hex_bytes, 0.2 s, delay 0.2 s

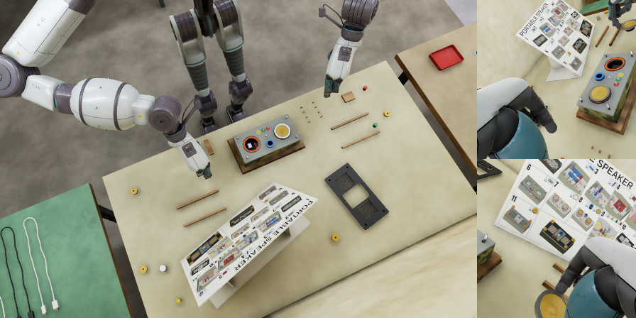R -141 1097 332, 2 100 -2, 50 -3 -86, 34, tips 21 20 153, 22 93 154, 9 55 79. L 287 991 587, 1 100 0, 20 0 98, 38, tips 22 -18 153, 22 -98 155, 9 -54 93. Base. Camera 1185, -1 95 31, 100 1 0

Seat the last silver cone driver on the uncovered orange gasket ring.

A3284074F7FA801799D8C800800800800800800800800800800800800800800800AF2800800800800800800800800800800800800
